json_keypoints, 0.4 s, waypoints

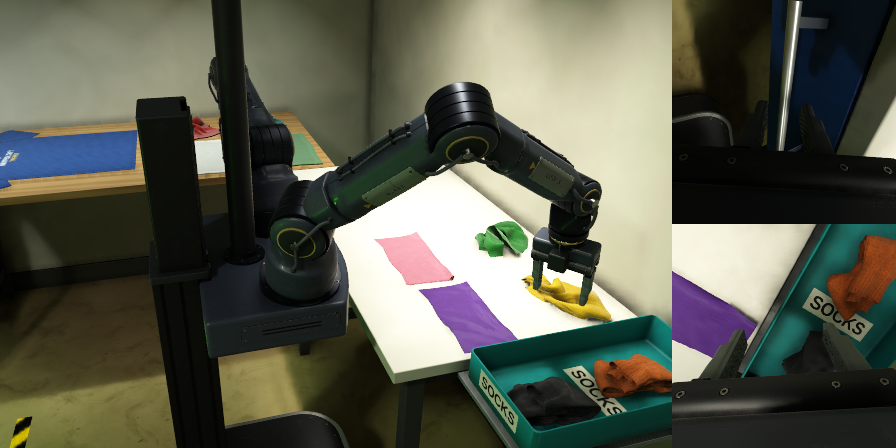R 541 -304 952, 14 10 -98, 57 -82 1, 79. L 160 519 735, 57 -9 -82, 82 0 57, 33. Base. Camera -147 -1109 1568, 25 86 -44, 96 -28 1
{"right": {"points": [523.4, -315.5, 1070.4, 512.3, -263.5, 951.9, 569.3, -344.7, 952.4]}, "left": {"points": [91.4, 529.9, 832.8, 181.8, 519.3, 750.2, 138.4, 519.4, 719.7]}, "base": [0.0, 0.0, 0.000]}

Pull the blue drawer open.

{"right": {"points": [523.3, -315.8, 1070.3, 512.2, -263.7, 951.9, 569.2, -344.9, 952.4]}, "left": {"points": [115.6, 526.4, 800.1, 204.8, 515.9, 716.8, 163.8, 515.8, 687.9]}, "base": [0.0, -0.2, 0.000]}
